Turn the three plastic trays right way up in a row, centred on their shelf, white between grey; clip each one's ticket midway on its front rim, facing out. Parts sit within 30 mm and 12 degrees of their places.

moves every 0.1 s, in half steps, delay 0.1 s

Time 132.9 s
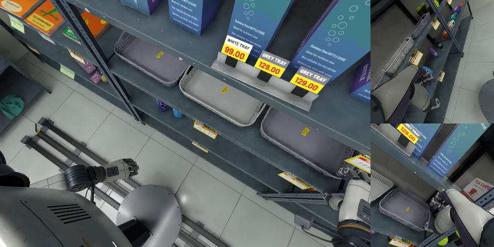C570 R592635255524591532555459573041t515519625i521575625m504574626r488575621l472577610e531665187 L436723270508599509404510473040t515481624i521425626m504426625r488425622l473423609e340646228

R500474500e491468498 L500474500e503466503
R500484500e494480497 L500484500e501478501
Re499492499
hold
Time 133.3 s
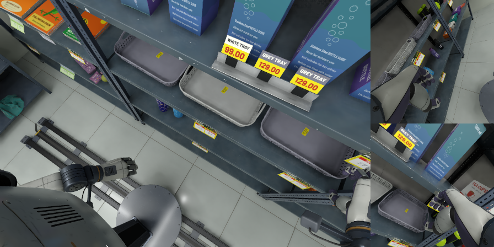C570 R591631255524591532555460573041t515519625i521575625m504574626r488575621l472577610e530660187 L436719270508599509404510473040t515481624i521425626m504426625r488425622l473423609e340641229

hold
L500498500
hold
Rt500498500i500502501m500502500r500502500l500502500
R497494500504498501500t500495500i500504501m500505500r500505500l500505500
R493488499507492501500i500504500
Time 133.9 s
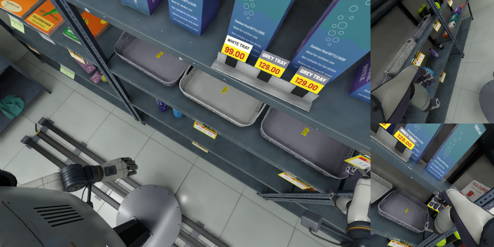C570 R592631255524591532555459573041t515519625i521575625m504575626r488575621l472577610e530660187 L436719270508599509404510473040t515481624i521425626m504426625r488425622l473423609e340641229

R487472499513482504500
R480452501516476506500
R475432510515474513500
R471418523509474517500
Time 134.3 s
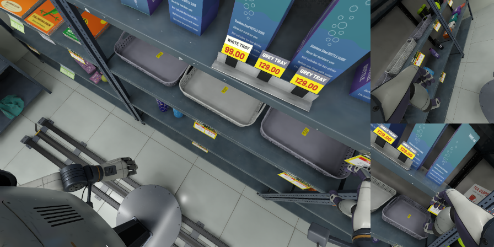C570 R589626255519589542548455575050t515514625i521579625m504579626r488580621l472582610e531659187 L436719270508599509404510473040t515481624i521425626m504426625r488425622l473423609e340641229

R469414537504478520500
R469416550498482520500
R465424563497488519500
R464430573495494517500e550436555
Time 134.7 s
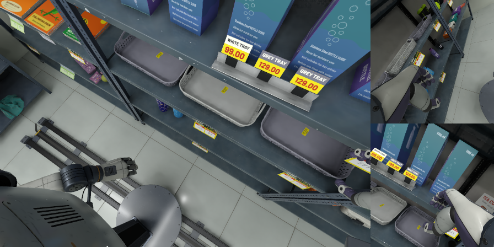C570 R582609262500589546542458580050t515514625i521579625m504579626r488580621l472582610e544649195 L436719270508599509404510473040t515481624i521425626m504426625r488425622l473423609e340641229

R462442581495498514500e539442549
R463452585495502512500
R463460588496504510500
R462466590498504509500
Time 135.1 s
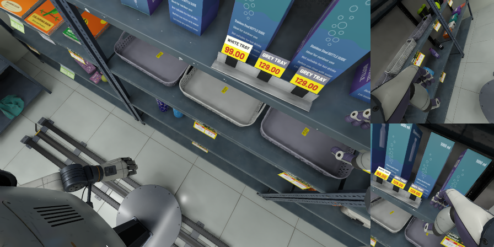C570 R575597277490590543544465583050t515514625i521579625m504579626r488580621l472582610e552637206 L436719270508599509404510473040t515481624i521425626m504426625r488425622l473423609e340641228

R464472578497504506500
R469478561496504504500
R479486535496504502500
hold
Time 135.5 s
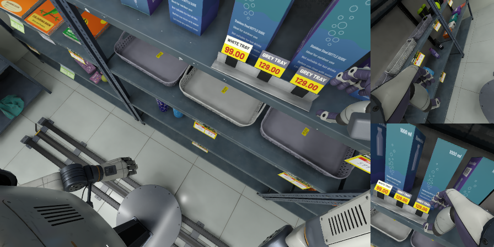C570 R568591293487590541548470583050t515514625i521579625m504579626r488580621l472582610e553629219 L436719270508599509404510473040t515481624i521425626m504426625r488425622l473423609e340641228

R500498500500500500500
hold
R501500499
R500502506
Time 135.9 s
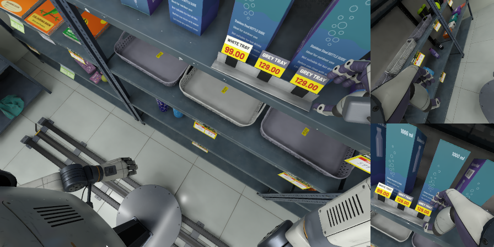C570 R567591295487591540548471583050t515514625i521579625m504579626r488580621l472582610e552628220 L436719270508599509404510473040t515481624i521425626m504426625r488425622l473423609e340641229

R501508517494500503500
R505514534489500506500
R508524553482500511500
R508530563481500509500
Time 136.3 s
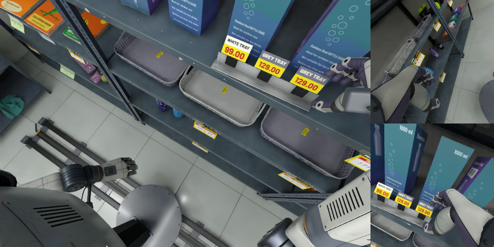C570 R567592298485592537549475583050t515514625i521579625m504579626r488580621l472582610e552627222 L436719270508599509404510473040t515481624i521425626m504426625r488425622l473423609e340641229

R505534551485500508500
R501534528490500505500
R497532506
R497528494
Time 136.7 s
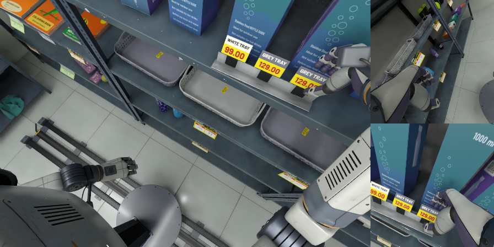C570 R568599307479594526550487586050t515514625i521579625m504579626r488580621l472582610e551624227 L436719270508599509404510473040t515481624i521425626m504426625r488425622l473423609e340641229

R500522492
R500516494
hold
R499504501
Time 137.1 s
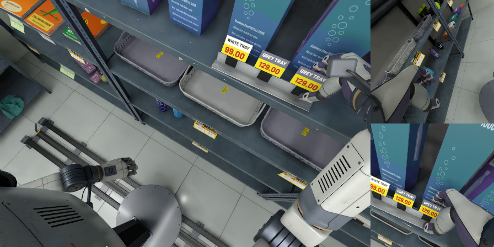C570 R568603306479594526550487586050t515514625i521579625m504579626r488580621l472582610e550627225 L436719269508599509404510473040t515481624i521425626m504426625r488425622l473423609e340641229

hold
hold
Rt500503500i500497500m500497500r500497500l500498500
Rt501515500i500494501m500493500r500493500l499493500
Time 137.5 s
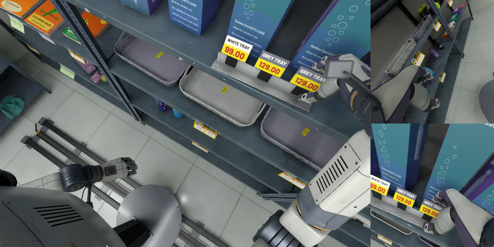C570 R567604306479594526550487586050t515514625i521579625m504579626r488580621l472582610e550627225 L436719270508599509404510473040t515481624i521425626m504426625r488425622l473423609e340641229

Rt501518499m500493500
Rt503525494i500494500m500493500r500493500l500494500
Rt504524492i500492500m500494500r500495500l501495500
Rt504523490i500492499
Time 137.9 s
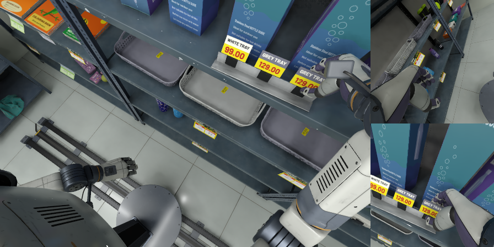C570 R568604306479594526550487586020t518537622i521572626m504571626r488572621l472574610e550627225 L436719270508599509404510473040t515481624i521425626m504426625r488425622l473423609e340641229

Rt504520490
Rt503517491
Rt502515492i500498500
Rt501514490i499494499
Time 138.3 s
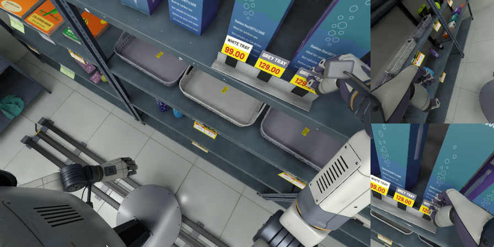C570 R567604306479594526550487586000t522557613i522569626m504568626r488569621l472571610e550627225 L436719270508599509404510473040t515481624i521425626m504426625r488425622l473423609e340641229

Rt501513491
Rt500511492i499491498m500499499
Rm500497498
Rt500509494m500496498
hold
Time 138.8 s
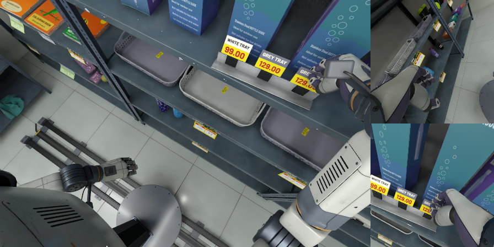C570 R567604306479594526550487586000t522561611i521571626m504569626r488569621l472571610e550627225 L436719270508599509404510473040t515481624i521425626m504426625r488425622l473423609e340641229

R501502501
hold
hold
R501492501
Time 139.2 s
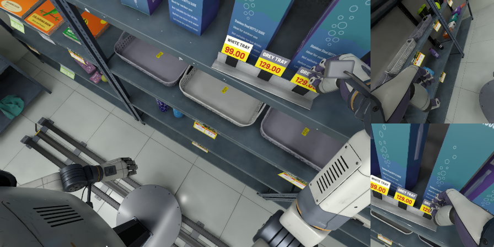C570 R567604306479594526550487586000t521561611i521571626m504569625r488569621l472571610e550627225 L436719270508599509404510473040t515481624i521425626m504426625r488425622l473423609e340641229

R501480501
R500464500
R497456494
R483456474
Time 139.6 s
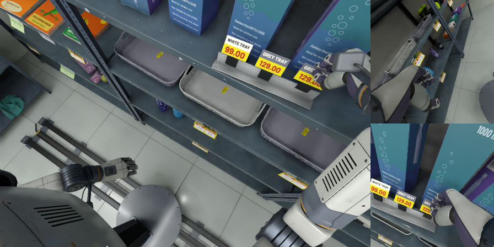C570 R568599306479594526550487586000t521561611i521571626m504569625r488569622l472571610e551624227 L436719270508599509404510473040t515481624i521425626m504426625r488425622l473423609e340641229

R471462452e521486476
R466474445e530488457
R473482452e530488455
R484492472e517494472
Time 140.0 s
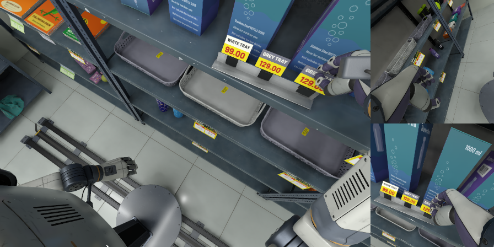C570 R562592297480594526550487586000t521561611i521571626m504569625r488569622l472571610e556621221 L436719270508599509404510473040t515481624i521425626m504426625r488425622l473423609e340641229

R495498490499500501500
hold
hold
hold
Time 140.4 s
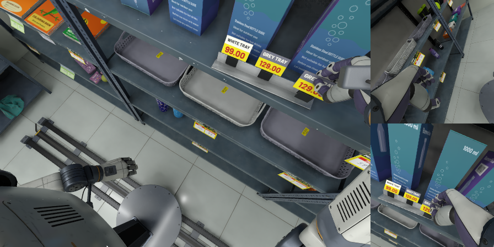C570 R561592296479594526550488586000t521561611i521571626m504569625r488569622l472571610e557620220 L436719270508599509404510473040t515481624i521425626m504426625r488425622l473423609e340641229

hold
hold
R498498496
hold
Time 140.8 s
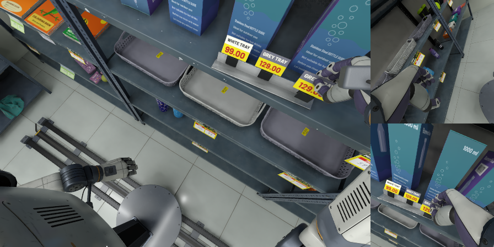C570 R561592295479594526550488586000t521561611i521571626m504569625r488569622l472571610e557620220 L436719270508599509404510473040t515481624i521425626m504426625r488425622l473423609e340641229

hold
hold
hold
R506514484504500498500e507514468
R511534470510500498500e512530433
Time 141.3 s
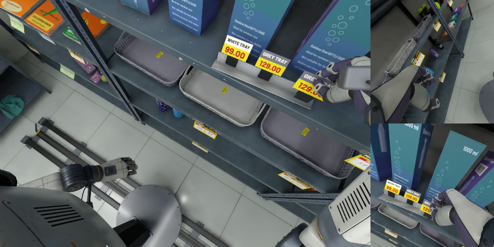C570 R561591295479594526550488586000t521561611i521571626m504569625r488569622l472571610e557620220 L436719270508599509404510473040t515481624i521425626m504426625r488425622l473423609e340641229

R517560448510502498500
R519576437510502498500
R521588435
R520592445503502500500
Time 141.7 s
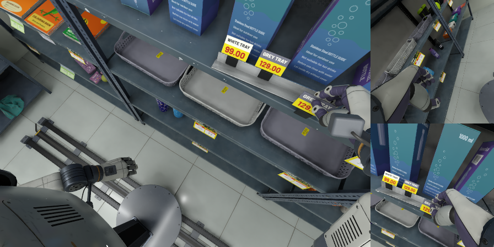C570 R564602286481593532551481584000t521561611i521571626m504569625r488569622l472571610e557630204 L436719270508599509404510473040t515481624i521425626m504426625r488425622l473423609e340641229

R523598456
R526600465500502500500
R531602471
R534604474500504500500
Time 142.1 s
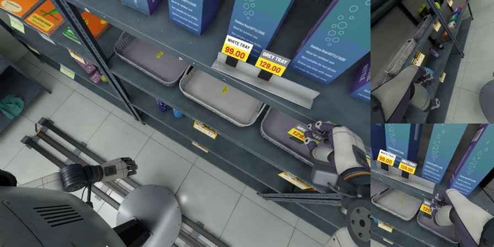C570 R569623276481592534552480583000t521561611i521571626m504569625r488569622l472571610e548645183 L436719270508599509404510473040t515481624i521425626m504426625r488425622l473423609e340641229

R537602480
R539602484e458536462
R540602488500502500500
R543602491501504499500
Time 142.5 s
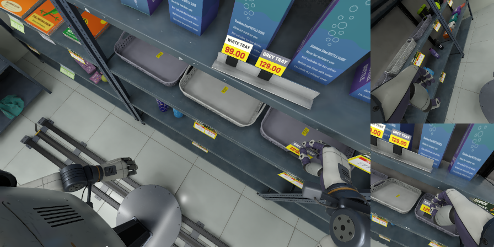C570 R575641272482592534553480583000t521561611i521571626m504569625r488569622l472571610e542650176 L436719270508599509404510473040t515481624i521425626m504426625r488425622l473423609e340641229

R547600496
R550598502501502499500
R554594509501502499500
R559592515501502499500
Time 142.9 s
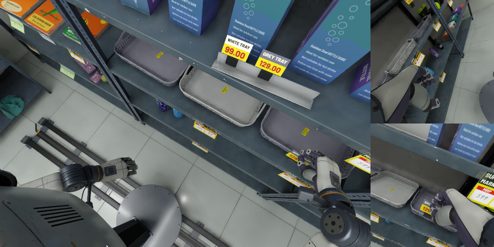C570 R585661271483592535554479581000t521561611i521571626m504569625r488569622l472571610e536654173 L436719270508599509404510473040t515481624i521425626m504426625r488425622l473423609e340641229

R563586522501502499500
R567582528501502499500
R571578532501504496500
R570576530
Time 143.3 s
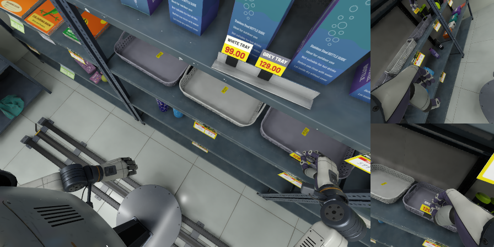C570 R597679275483592536555478581000t521561611i521571626m504569625r488569622l472571610e537655180 L436719270508599509404510473040t515481624i521425626m504426625r488425622l473423609e340641228

R557564527498502496500
R541546521
R520522510500502497500
hold
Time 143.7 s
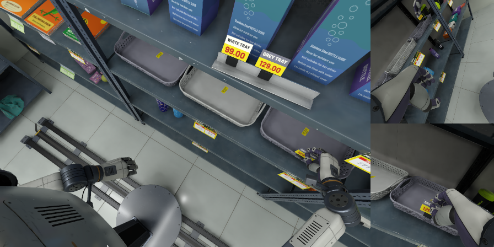C570 R609693281486592536555478580000t521561611i521571626m504569625r488569622l472571610e541652192 L436719270508599509404510473040t515481624i521425626m504426625r488425622l473423609e340641228

R500500500
hold
R500500500
hold
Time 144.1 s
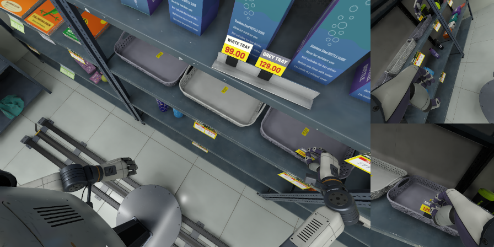C570 R610693281487592536556477580000t521561611i521571626m504569625r488569622l472571610e541652192 L436719270508599509404510473040t515481624i521425626m504426625r488425622l473423609e340641228

hold
R501504501
R503510503
R502516504
